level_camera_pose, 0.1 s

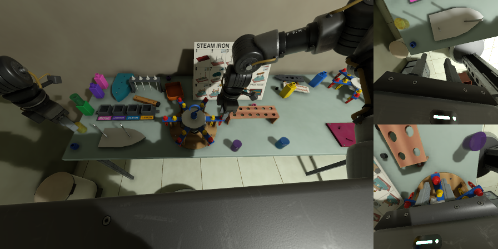R 169 506 381, 0 100 0, 2 0 -100, 30. L -423 411 261, 0 100 0, 91 0 -42, 44. Base. Camera 1445, 0 84 54, 100 0 0
R542627345500600500502500400030 L394603315500600500591500458044 B500500500

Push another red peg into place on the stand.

R542630345
